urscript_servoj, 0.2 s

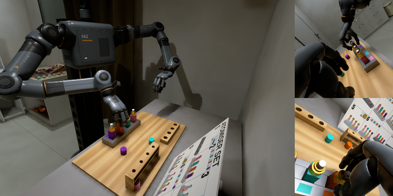R joints 21 52 -64 130 3 -81 82, 443 -106 99, 0 0 -100, 100 -6 0, 34, tips 16 22 123, 26 72 125, 6 72 124, -13 40 65. L joints 79 91 -119 112 -2 39 56, 446 195 182, 5 -33 -94, -12 93 -34, 36, tips 17 -20 123, 26 -73 125, 6 -72 124, -13 -40 67. Torso joints 705. Camera 925 -482 493, -58 70 -40, 76 65 4
servoj([0.3681, 0.9055, -1.1098, 2.2716, 0.0596, -1.4209, 1.4252]) # right
rq_move(165) # right
set_thumb([0.016, 0.022, 0.123]) # right
set_index([0.026, 0.072, 0.125]) # right
set_middle([0.006, 0.072, 0.124]) # right
set_ring([-0.013, 0.040, 0.065]) # right
servoj([1.3767, 1.5949, -2.0738, 1.9494, -0.0339, 0.6850, 0.9803]) # left
rq_move(160) # left
set_thumb([0.017, -0.020, 0.123]) # left
set_index([0.026, -0.073, 0.125]) # left
set_middle([0.006, -0.072, 0.124]) # left
set_ring([-0.013, -0.040, 0.067]) # left
set_torso([0.705])

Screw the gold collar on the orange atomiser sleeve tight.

servoj([0.4086, 1.0937, -1.1064, 2.3148, 0.2307, -1.0641, 1.0985]) # right
set_thumb([0.017, 0.022, 0.123]) # right
set_index([0.026, 0.073, 0.125]) # right
set_middle([0.006, 0.071, 0.124]) # right
set_ring([-0.013, 0.040, 0.066]) # right
servoj([1.3767, 1.5945, -2.0738, 1.9496, -0.0339, 0.6842, 0.9804]) # left
rq_move(161) # left
